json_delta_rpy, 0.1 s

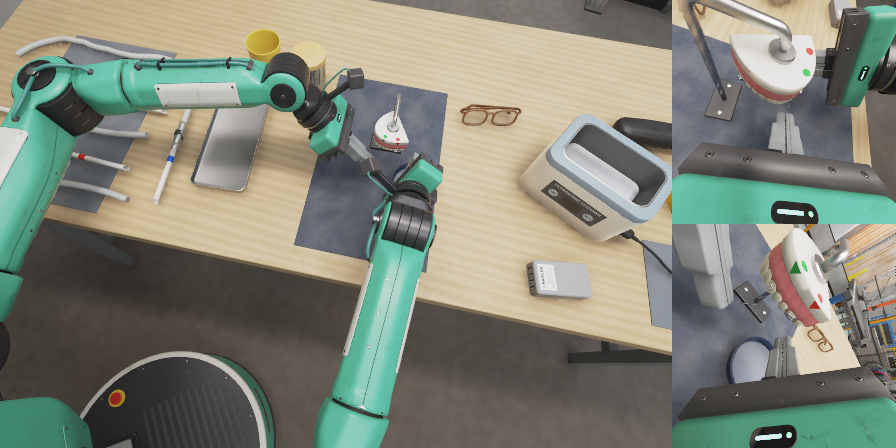R 828 301 869, 58 67 -46, 56 8 82, 0. L 741 342 869, 51 -51 -69, -57 -81 17, 0. Camera 527 34 1461, 17 33 -93, 91 -41 2

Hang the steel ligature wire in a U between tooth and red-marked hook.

{"right": {"position": {"x": -0.4, "y": -0.5, "z": -0.2}}}
